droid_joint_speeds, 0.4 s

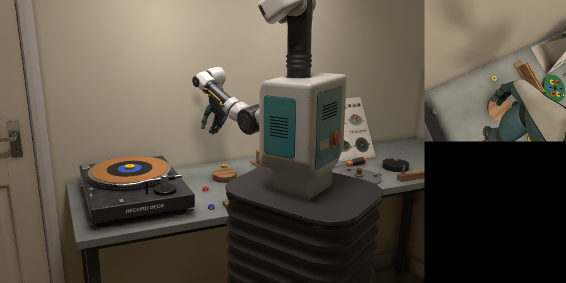R joints 62 13 55 1 -111 82, 618 -361 210, 10 50 -86, -1 -86 -51, 49, tips 14 15 124, 24 78 125, 7 79 126, -10 40 66, -22 39 59. Torso joints 359. Base. Camera -587 1055 716, 61 -73 -29, -77 -64 -1

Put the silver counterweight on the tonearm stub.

[-0.11, 0.12, 0.13, -0.02, 0.05, -0.26, 0.50, 0.000, 0.000, 0.000, 0.000, 0.000, 0.000, 0.000, 0.000, 0.000, 0.000, 0.000, 0.000, 0.000, 0.000, 0.000, 0.000, 0.000, 0.000, 0.000]
